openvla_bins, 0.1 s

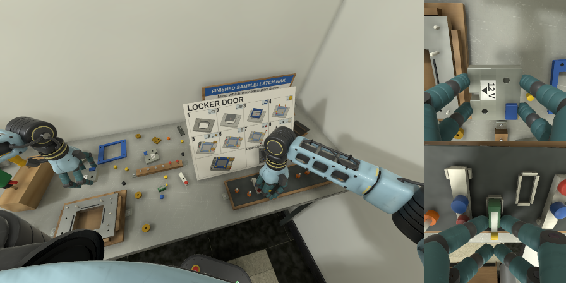R 208 177 593, 9 80 59, 96 -23 17, 10, tips 18 -14 130, 19 13 131, -19 5 131, -19 -9 131. L -440 116 580, 0 63 78, -25 -75 61, 50, tips 18 32 130, 19 -34 131, -19 -33 131, -19 33 131. Base. Camera 613, 0 -63 -77

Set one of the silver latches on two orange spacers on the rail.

128 127 126 128 128 128 37 128 128 128 128 128 128 128 128 128 128 128 128 151 129 127 128 128 128 80 128 128 128 128 128 128 128 128 128 128 128 128 128 128 128
